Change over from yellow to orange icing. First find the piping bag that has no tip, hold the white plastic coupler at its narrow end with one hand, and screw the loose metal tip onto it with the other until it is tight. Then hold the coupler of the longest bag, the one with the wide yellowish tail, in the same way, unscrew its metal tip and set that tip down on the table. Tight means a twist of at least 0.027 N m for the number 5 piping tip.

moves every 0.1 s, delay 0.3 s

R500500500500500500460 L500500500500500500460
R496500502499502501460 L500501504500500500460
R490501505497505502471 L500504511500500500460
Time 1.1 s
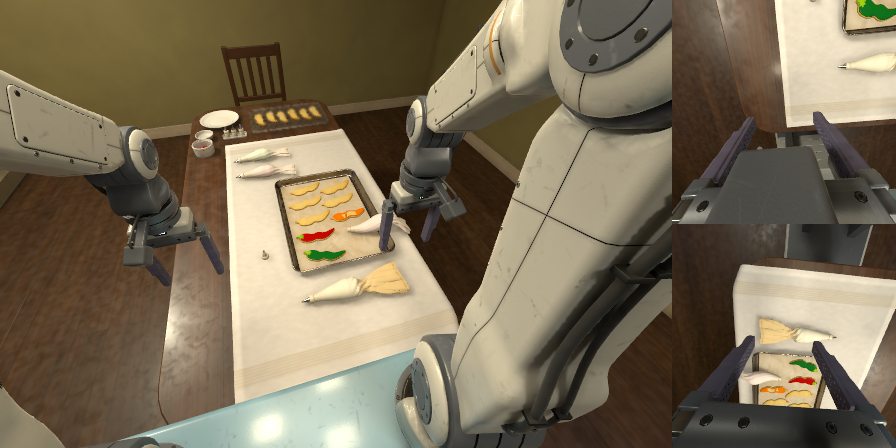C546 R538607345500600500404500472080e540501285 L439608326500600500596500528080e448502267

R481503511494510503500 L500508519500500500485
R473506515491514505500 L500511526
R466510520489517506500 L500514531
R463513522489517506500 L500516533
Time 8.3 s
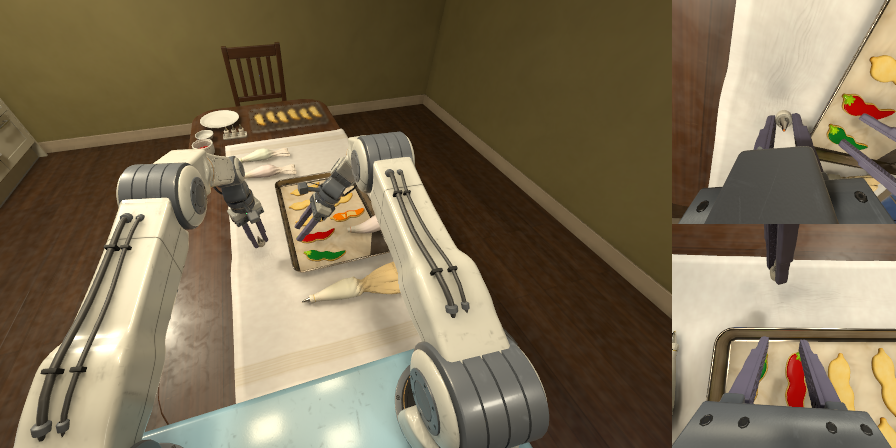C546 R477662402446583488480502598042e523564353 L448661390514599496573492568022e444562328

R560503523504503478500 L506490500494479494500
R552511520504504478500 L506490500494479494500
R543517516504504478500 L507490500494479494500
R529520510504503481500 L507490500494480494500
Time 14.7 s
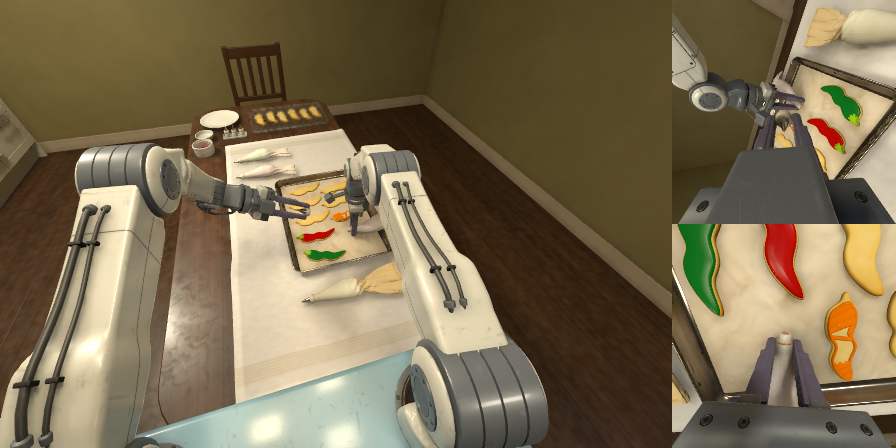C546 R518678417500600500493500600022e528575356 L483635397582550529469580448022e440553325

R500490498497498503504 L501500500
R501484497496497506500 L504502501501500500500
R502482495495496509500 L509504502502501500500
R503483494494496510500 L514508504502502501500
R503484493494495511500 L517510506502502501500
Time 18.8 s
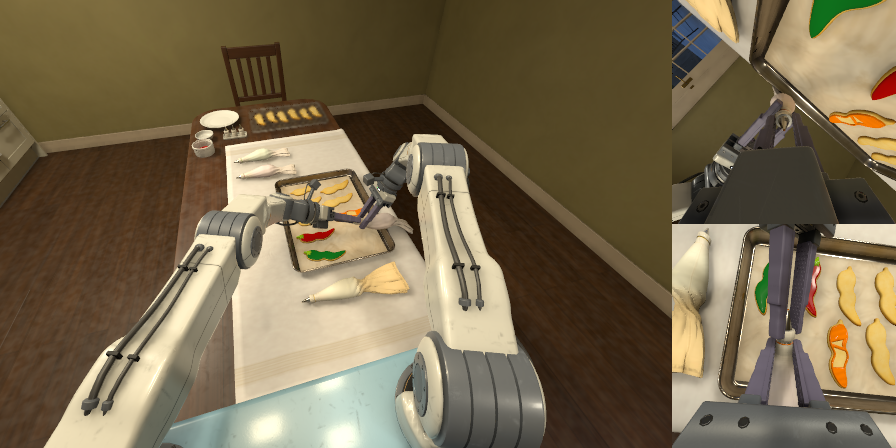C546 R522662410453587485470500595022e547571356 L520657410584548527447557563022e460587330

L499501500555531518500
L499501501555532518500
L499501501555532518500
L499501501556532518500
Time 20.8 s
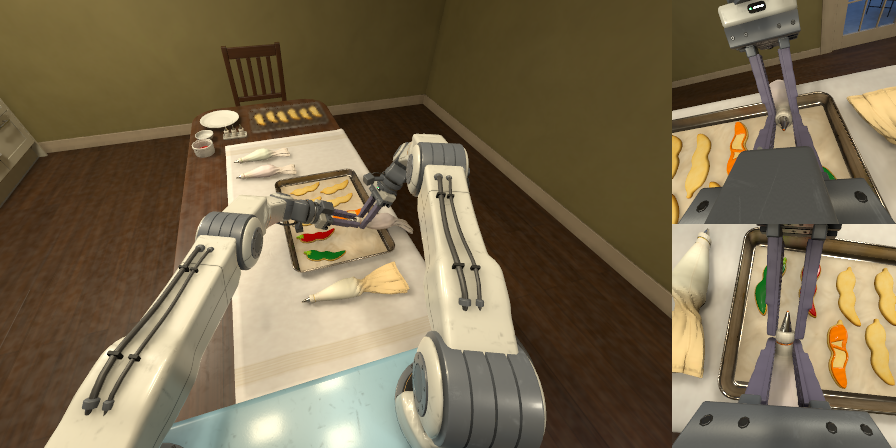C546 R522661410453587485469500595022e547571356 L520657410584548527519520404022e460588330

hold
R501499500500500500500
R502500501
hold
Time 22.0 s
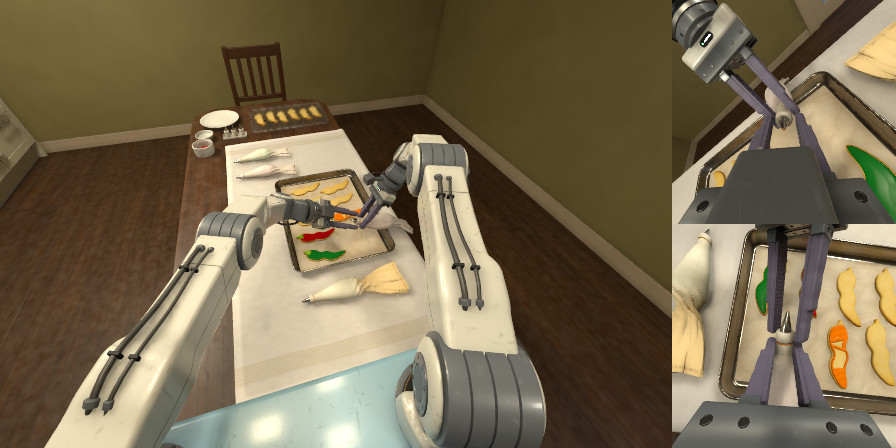C546 R522661410452587485469500595022e547571356 L520657410583548527502547412031e460588330

L500500500444468482500
L500500500444468482500
L500499500444468482500
L500500500444468482500
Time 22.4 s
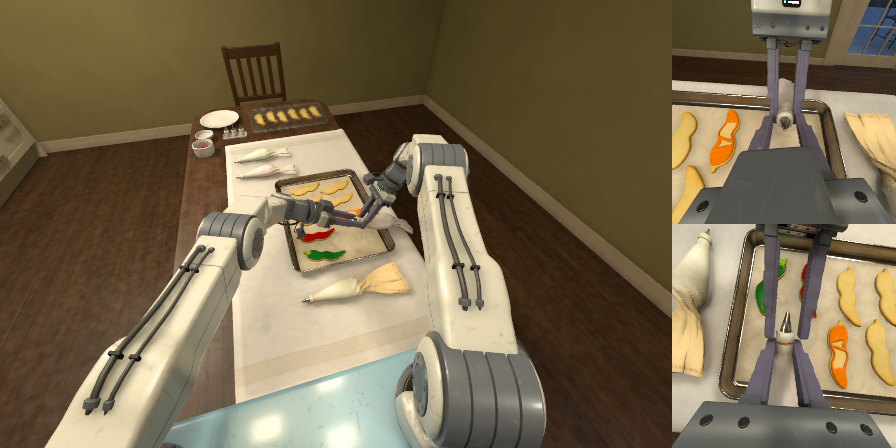C546 R522661410452587485469500595022e547571356 L520657410583548527541479411031e460588330

L500500500444468482500
L500500500444467482500
L500500500444467482500
L500499500444468482500
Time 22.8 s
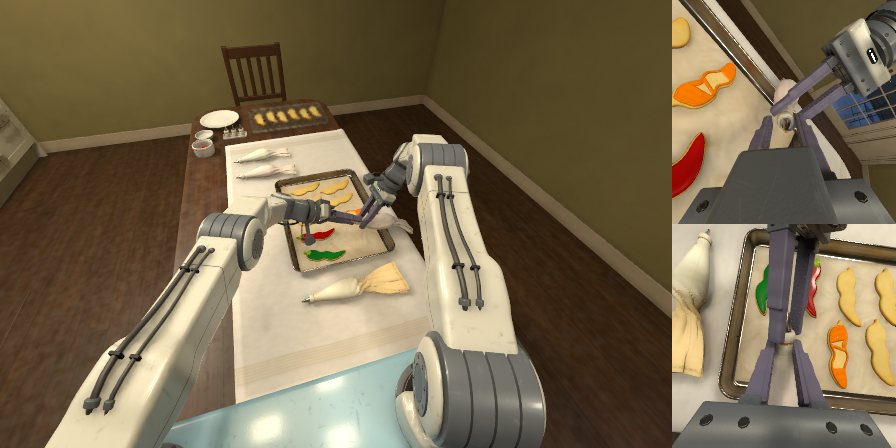C546 R522661410452587485469500595022e547571356 L520657410583548527555423467031e460589330

L500500499444468482500
L500500499444468482500
L500500500444468482500
L500500500444468482500
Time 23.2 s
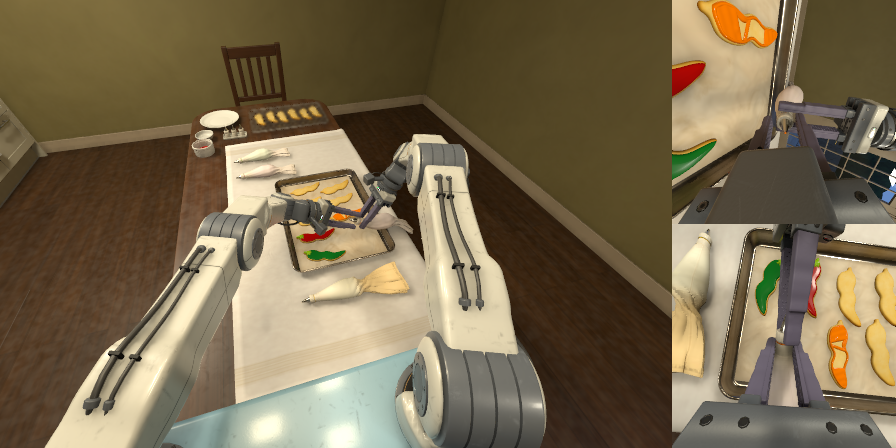C546 R522661410452587485469500595022e547571356 L520657410583548527533417545031e460588330

L500500500444467482500
L500499500444467482500
L500499500444467482500
L500500500444468482500
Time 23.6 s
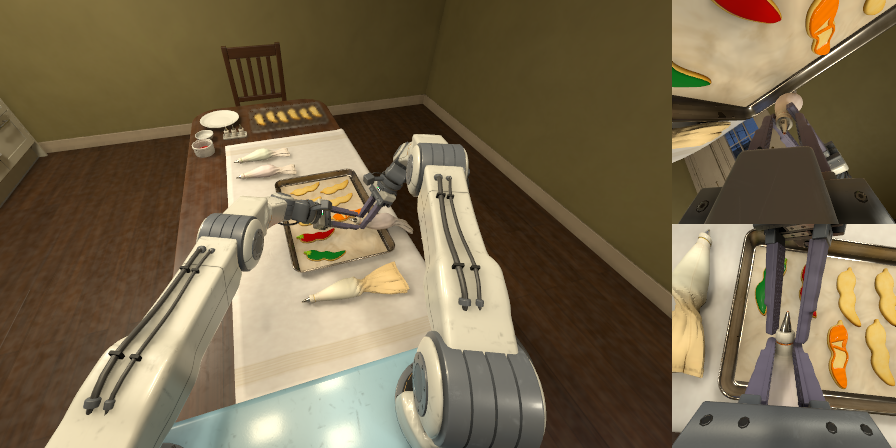C546 R522661410452587485469500595022e547571356 L520657410583548527490466593031e460589330

L500500500448470483500
L500500500464479488500
L500500500482489494500
hold
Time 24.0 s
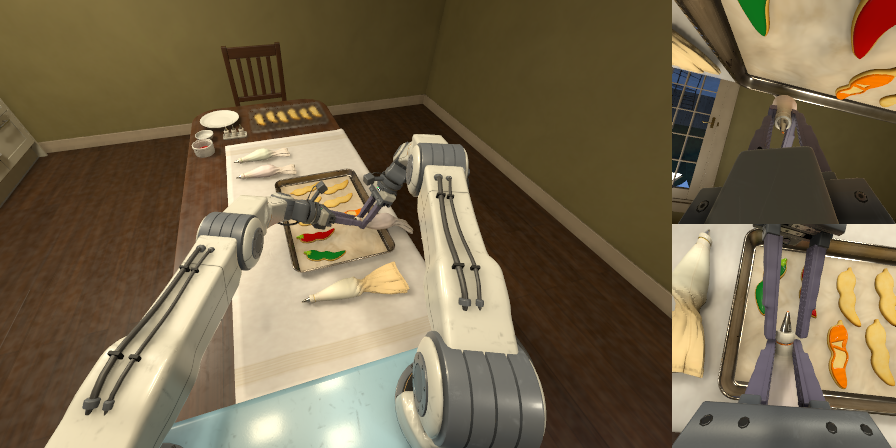C546 R522661410452587485469500595022e547571356 L520657410583548527453536581031e460588330

L500500500499499500497
L500500500500500500500
L500499500500500500497
hold
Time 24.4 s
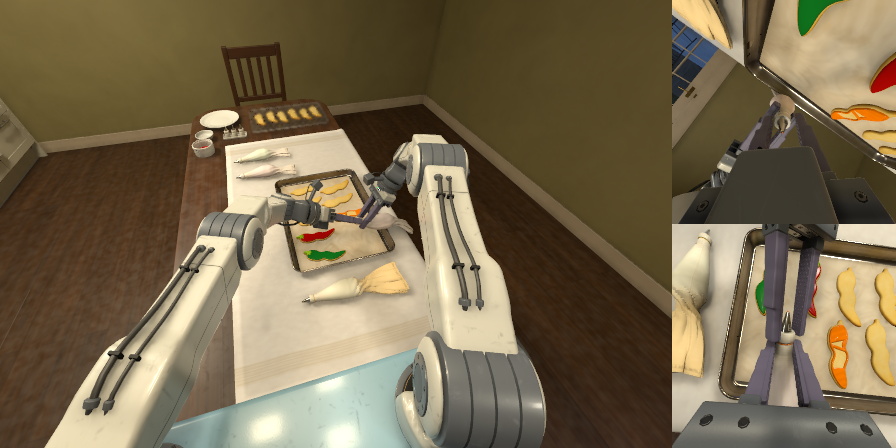C546 R522661410452587485469500595022e547571356 L520657410583548527447557562030e460588330

L499500500500500500497
hold
L499501500500500500497
hold
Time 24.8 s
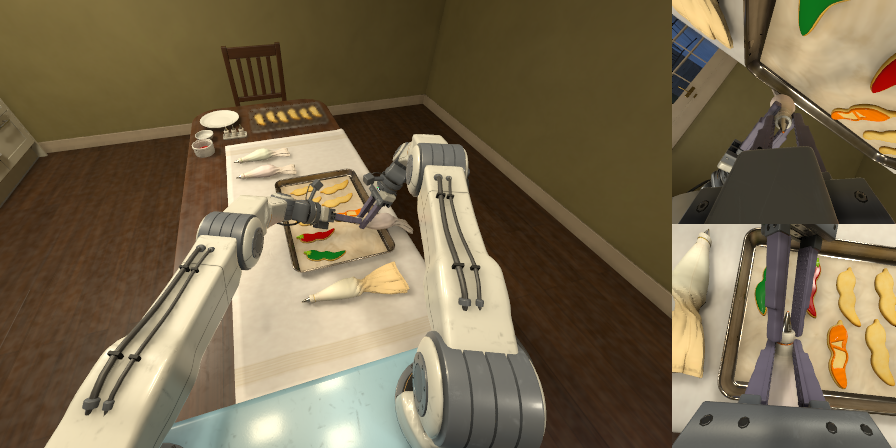C546 R522661410452587485469500595022e547571356 L520657410583548527447557562023e460588330

L499500501503502501500
L499500501519511507500
L500500501538521512500
L500500500551529517500
L500501500556532518500
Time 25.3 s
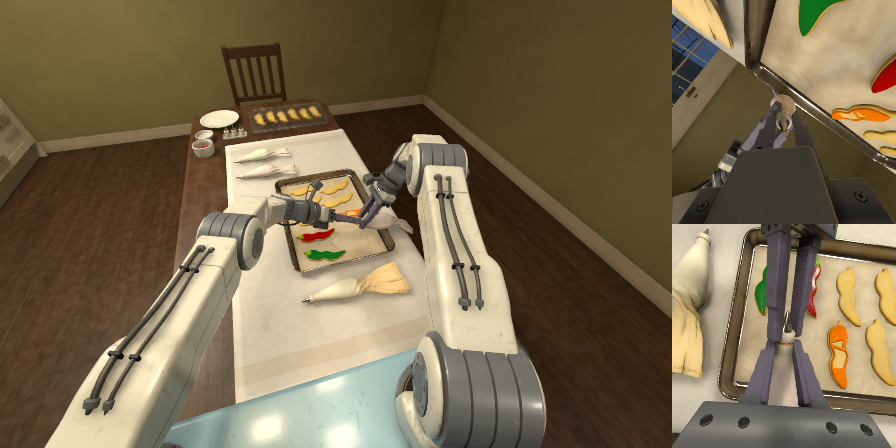C546 R522662410452587485469500595022e547571356 L520657410584548527447557563023e460588330

L500500500557532518500
L500500500556532518500
L499500501556532518500
L500500501556532519500
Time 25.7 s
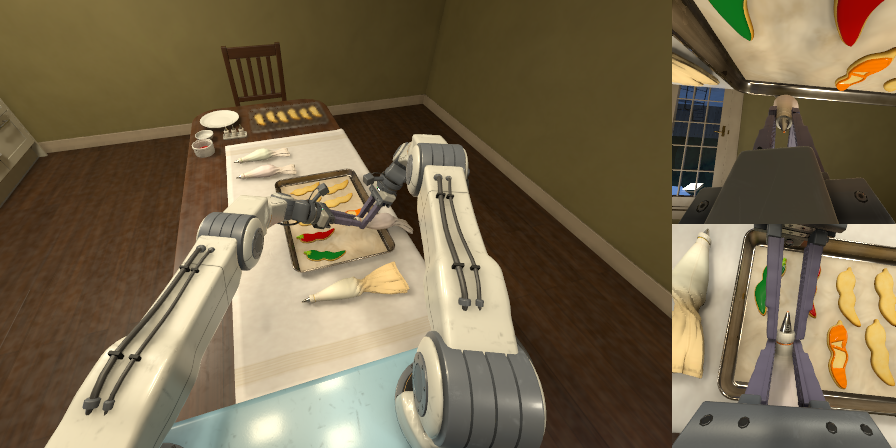C546 R522661410452587485469500595022e547571356 L520657410583548527466506594023e460588330

L500501501556532518500
L500500500556532518500
L499500500556532518500
L499500500556532519500
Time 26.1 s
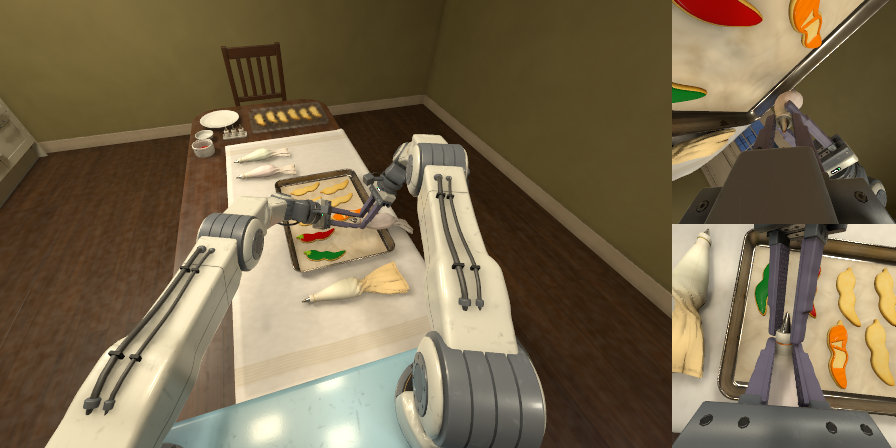C546 R522661410452587485469500595022e547571356 L520657410584548527509439579023e460589330

L500500500556532518500
L500501500556532518500
L500501500556532518497
L499501500556532518500
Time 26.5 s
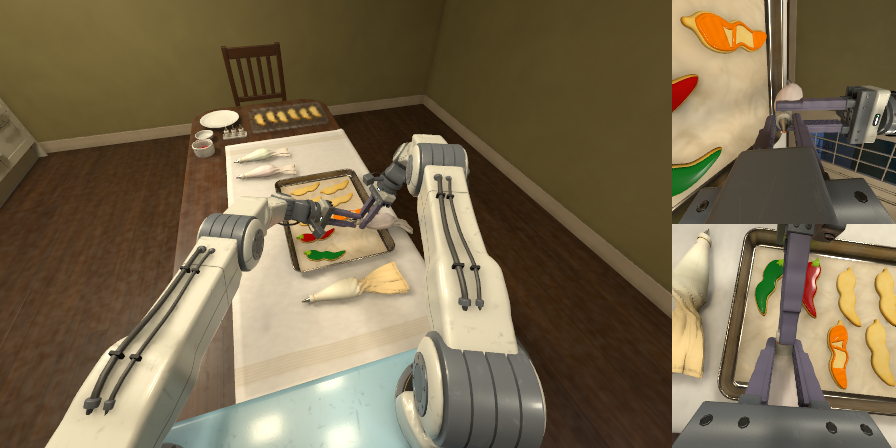C546 R522661410452587485469500595022e547571356 L520657410584548527546412512023e460589330

L499500500556532519500
L499500500556532519500
L500500501556532518500
L500501501556532518500
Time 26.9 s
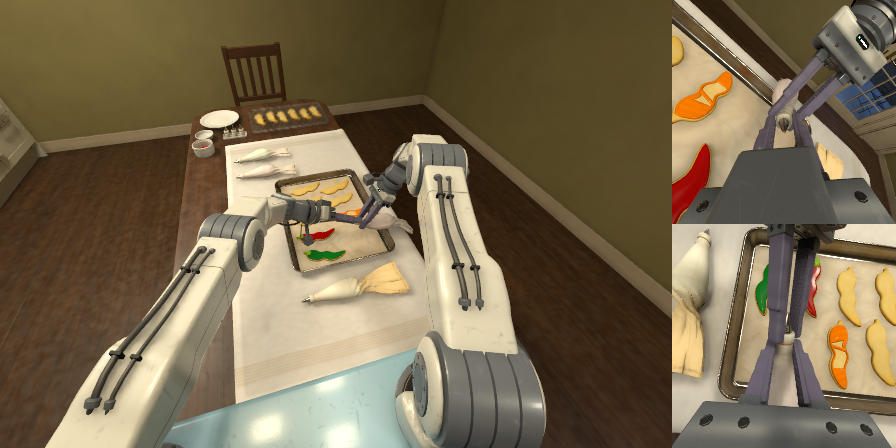C546 R522662410453587485469500595022e547571356 L521657410584548527553442438023e460589330

L500500501557532518500
L500500500554530517500
L500499500537521512500
L500500500519511506500
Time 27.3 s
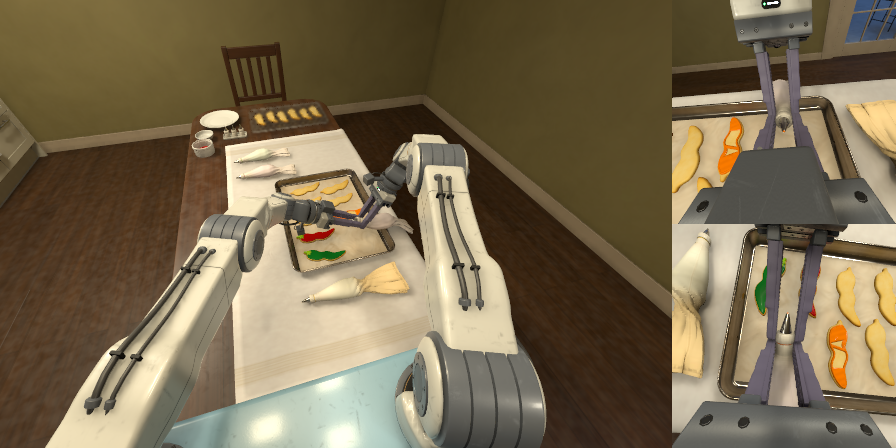C546 R522661410452587485469499595022e547571356 L521657410584548527525510404023e460590330

hold
hold
L500499500500500500497
L500499500500500500515
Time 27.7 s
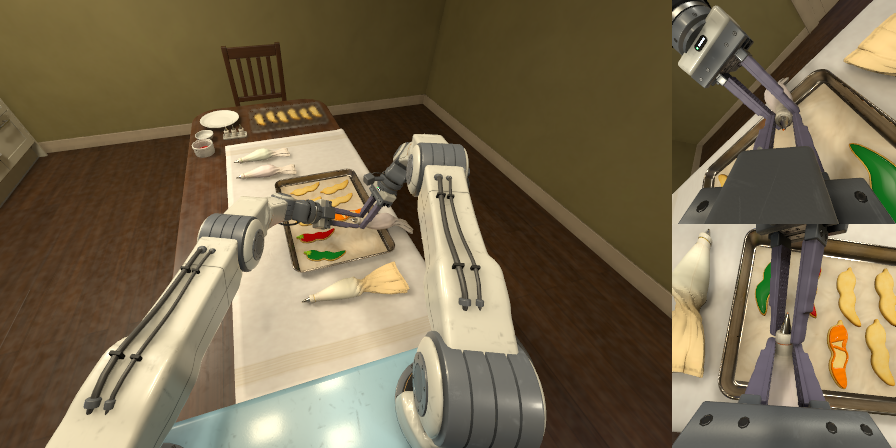C546 R522661410452587485469500595022e547571356 L520658410583548527494557418023e460589330

hold
hold
hold
hold
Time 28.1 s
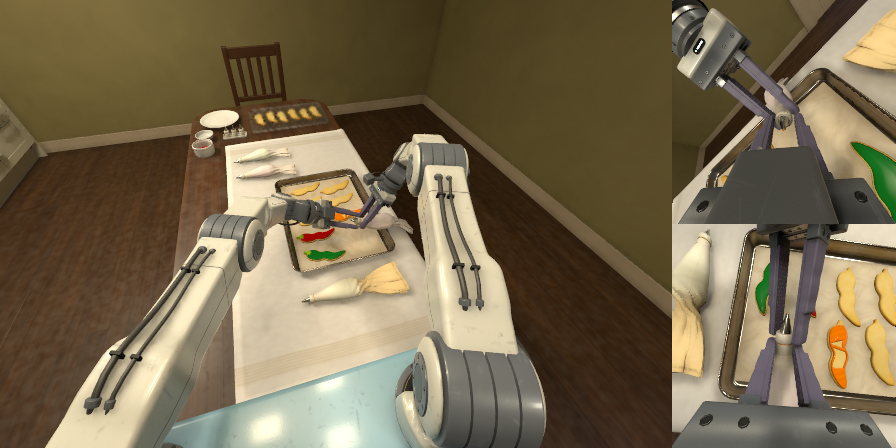C546 R522661410452587485469500595022e547571356 L520657410583548527493558419037e460589330

L495497498
L488493496
L478487493
L469483489499499500500
R500501500499501497500 L460479483496497501500
R500503500499502493500 L454477477492496502500
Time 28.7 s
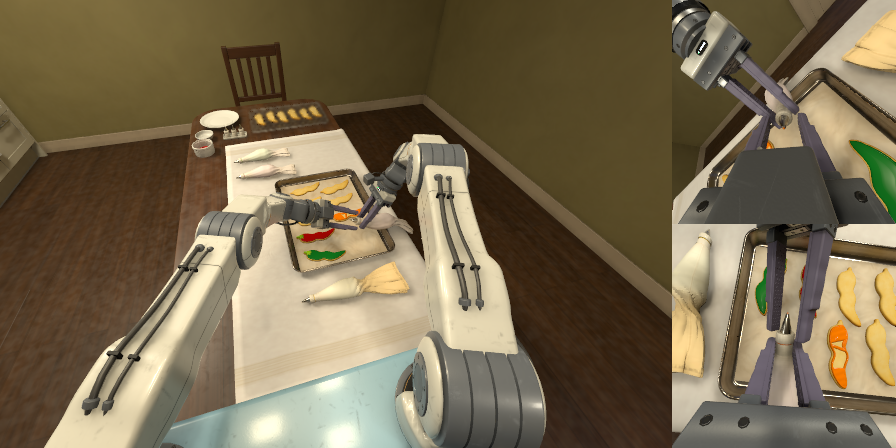C546 R522661410452587485469500595022e547571356 L519656410583548527493558419037e459587330

R498507501498504489500 L451477471489495502500
R497509503499506485500 L452479465489495501500
R496512505499507483500 L453482461489495501500
R495512507501507483500 L455484459490495500500
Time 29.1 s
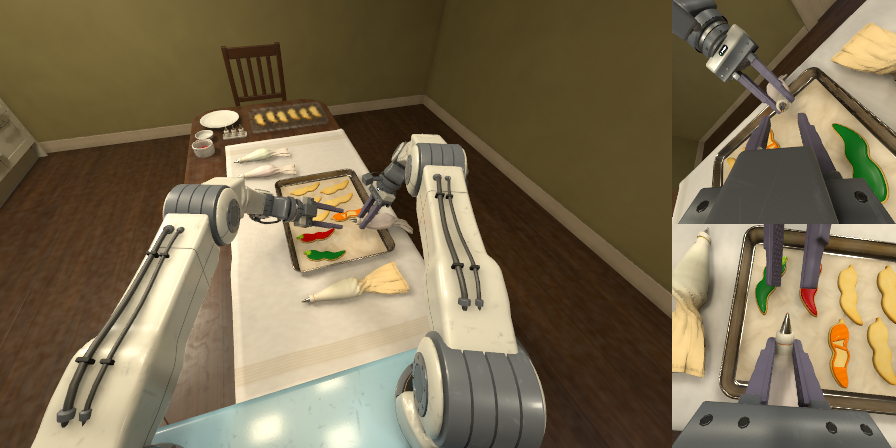C546 R522662410455588484470502595022e546571356 L506650404582550528495555416037e452571330

R494514509502507483500 L456485457490496500500
R494514510504507484500 L457486455490496499500
R494516510505507484500 L458487454490496499500
R495517510506506485500 L459488453490496498500
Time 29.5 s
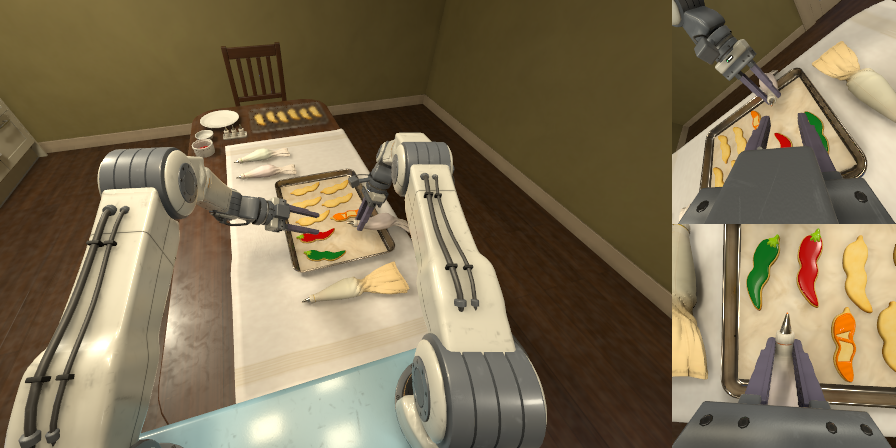C546 R521666412472595486479508597022e539570356 L489643391580554527501543410037e443554325

R496518509507506486500 L460490452490496498500
R497518507508505489500 L461491450490495497500
R498514504506503493500 L463491449489495496500
R500510502 L465493449488494495500
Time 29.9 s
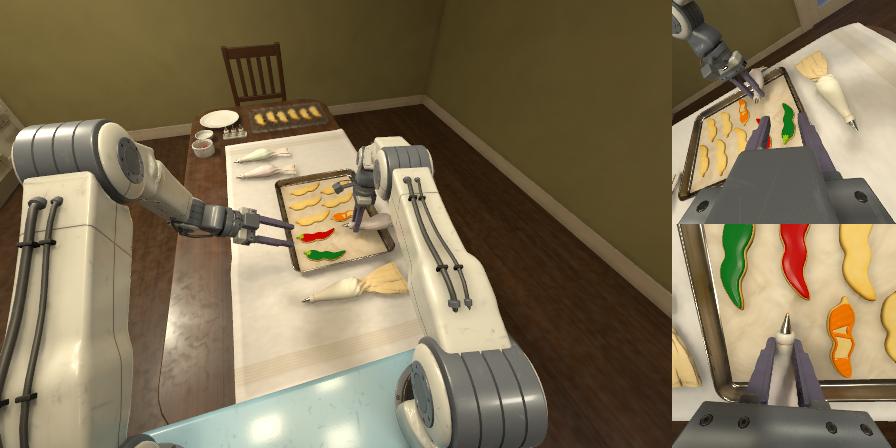C546 R519671415490599493488506599022e532573356 L473638375579556525507533406037e433542318

R500505500 L469495450487493493500
R500503500500500500520 L475498454486492492500
L486501467487493492500
R500498499 L497503482489494493500
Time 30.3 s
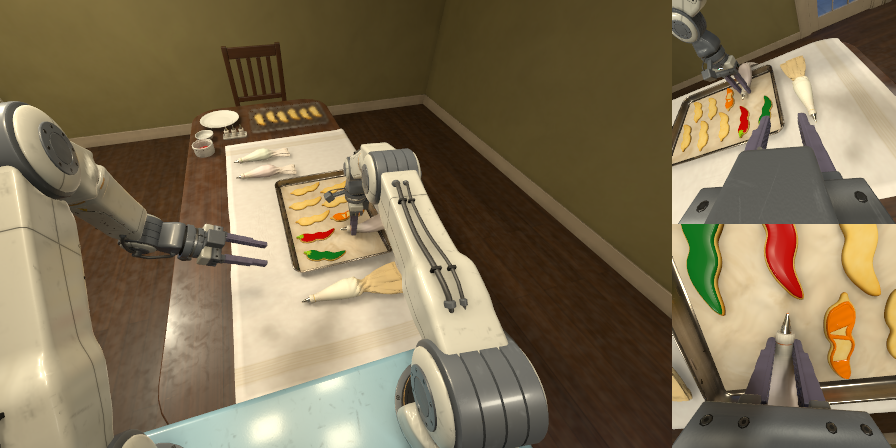C546 R518677417500600500493500600022e527574355 L460635357580555524515520403037e423535310

R499487497500499500500 L502503493
R497474494500498500500
R492462483500497500500
R488456471499496500500 L500500500500500499500
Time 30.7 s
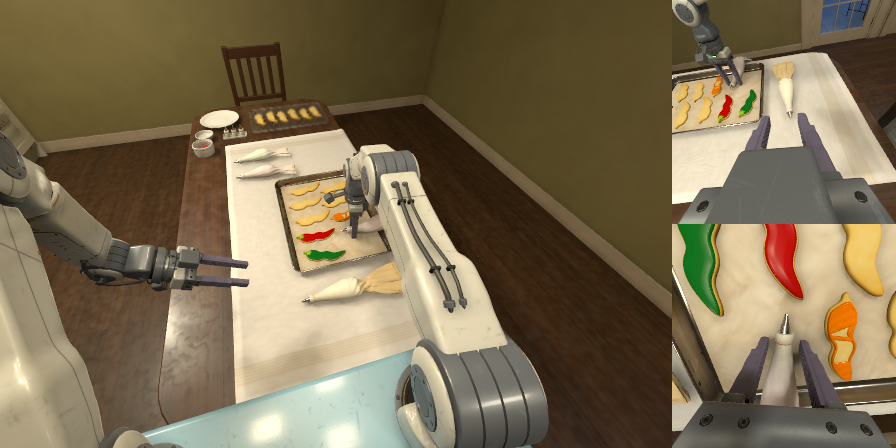C546 R518678417500600500493500600042e527575356 L454634344583551523525503403037e416534305

R482459458499496500500
R479466449500496500500
R476476443500496500500
R475484440499496500500
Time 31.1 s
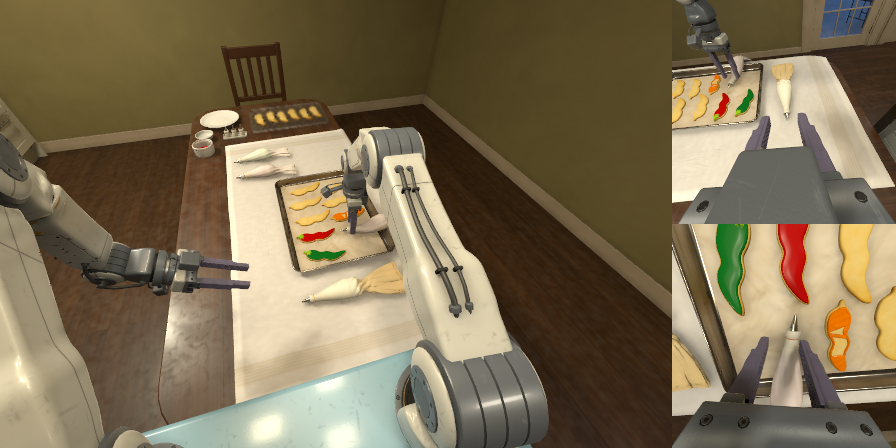C546 R516666412500600500490500599042e526560352 L454635344584550523526500403037e416535306

R475491439499496500500
R474497438499496500500
R475502439499496500500
R475508439499496500500
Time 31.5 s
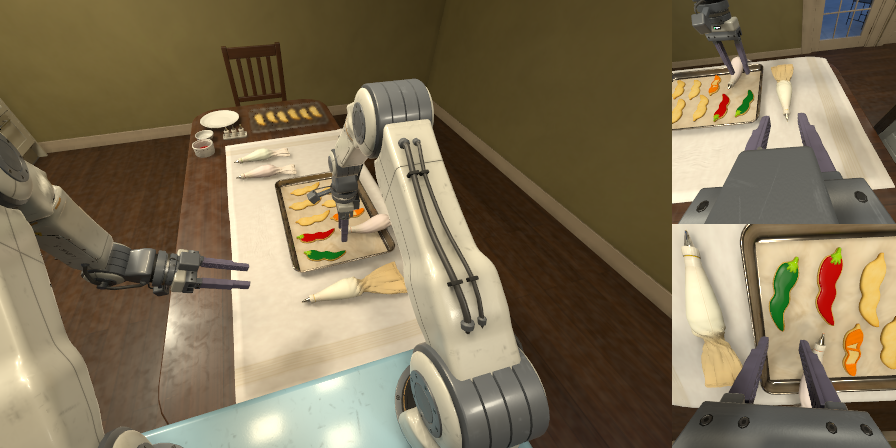C546 R508656393500600501485499599042e521540343 L454635344584550523526500403037e415535306

R476516442499496500500
R477523446499496500500
R482528459500496501500
R489529473500496501500
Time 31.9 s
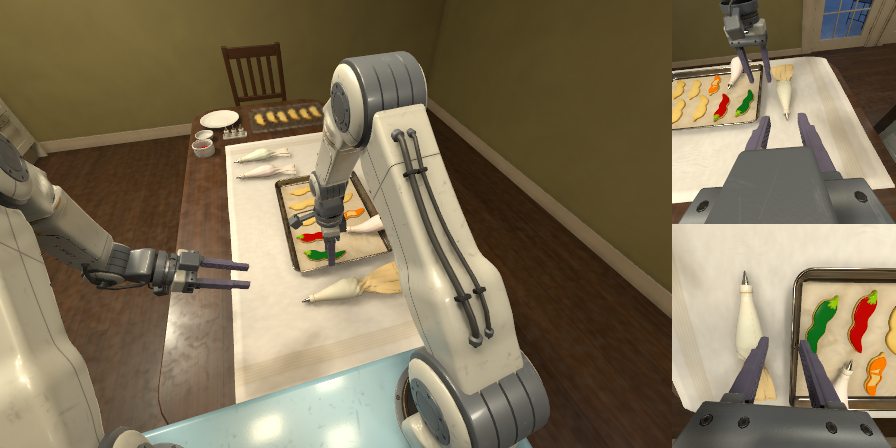C546 R498656371500600501480500598042e514531334 L454635344584550523526500403037e415535306

R495521487
hold
hold
hold
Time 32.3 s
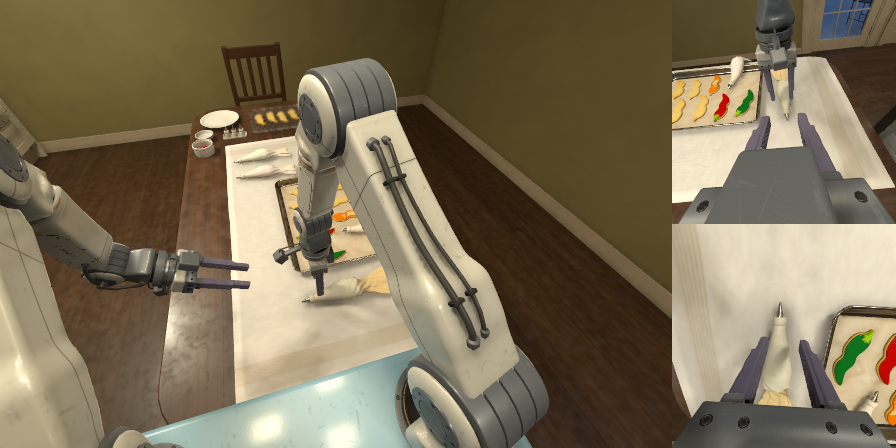C546 R492665355500600501475499597042e506533331 L454635344584550523526500404037e415535306

R500509499
R500517499
R500523499500499500500
R500521499
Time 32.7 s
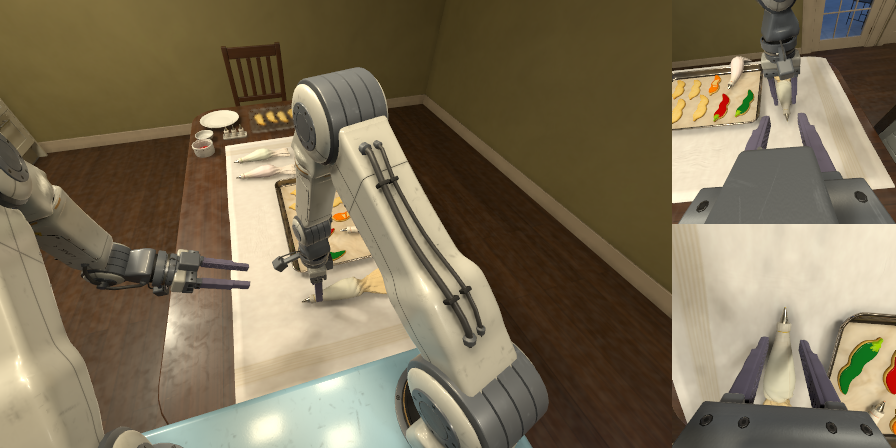C546 R491668354500600500474500596042e505535332 L454635344584550523526500404037e415535306

R500517499
R500513500
R500507500500500500500
hold
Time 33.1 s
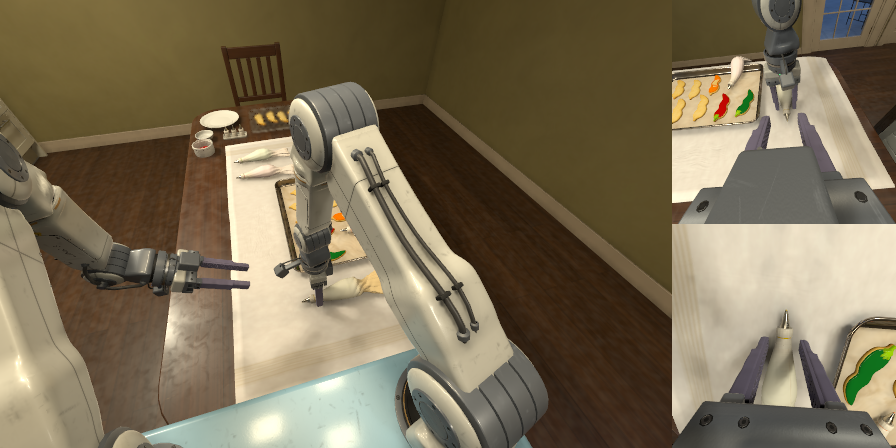C546 R491675353500600500473500596042e503541335 L454635344584550523526500404037e415535306

hold
R500500500500500500475
hold
hold
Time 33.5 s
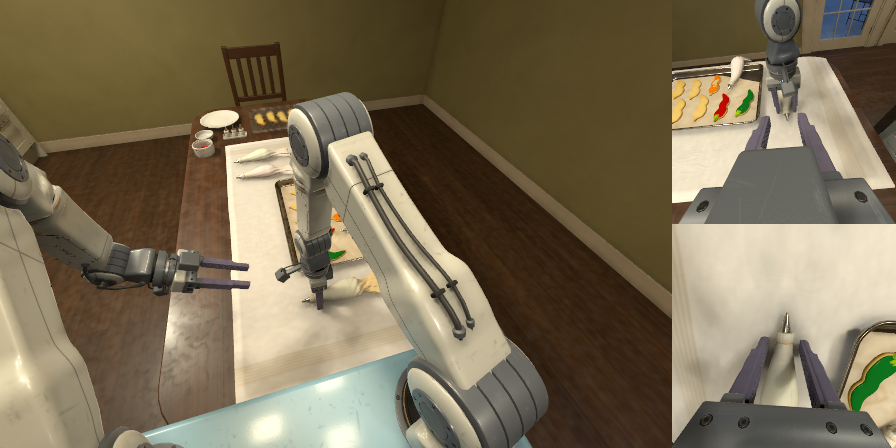C546 R491678353500600500473500596042e502544336 L454635344584550523526500404037e415535306

hold
R500499500500500500493
R501494500498500500504
R501488499496500500500
R502483499492501502500
R503481498489501504500 L501500500
